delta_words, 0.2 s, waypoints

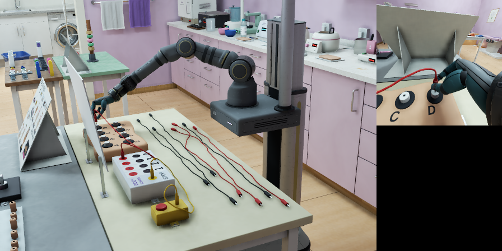R -432 593 1807, -18 73 -66, -98 -10 15, 1, tips 13 31 105, 13 51 106, 6 37 55. Base. Camera 1456, -1 34 94, 100 4 0

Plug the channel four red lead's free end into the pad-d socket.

R left 1 down 5 tipaway 0 close 1t502509498i501493498m500500500 B500500500
